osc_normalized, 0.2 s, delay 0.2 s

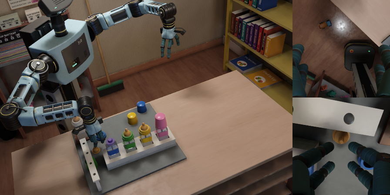R 401 -318 75, 0 0 -100, -87 50 0, 21, tips 18 -19 131, 19 19 131, -19 19 131, -19 -19 131. L 539 267 254, 0 0 -100, 0 -100 0, 112, tips 19 66 131, 19 -66 131, -19 -66 131, -19 66 131. Base. Camera 1146 -994 1107, -41 64 -64, 88 45 -11

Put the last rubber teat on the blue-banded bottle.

[0.002, 0.000, -0.022, 0.000, 0.000, 0.000, 0.92, 0.000, 0.028, 0.000, 0.000, -0.022, 0.000, 0.000, -0.021, 0.000, 0.000, 0.022, 0.000, 0.000, 0.000, 0.000, 0.000, 0.000, 0.000, -1.00, 0.000, 0.000, 0.000, 0.000, 0.000, 0.000, 0.000, 0.000, 0.000, 0.000, 0.000, 0.000, 0.000, 0.000, 0.000]
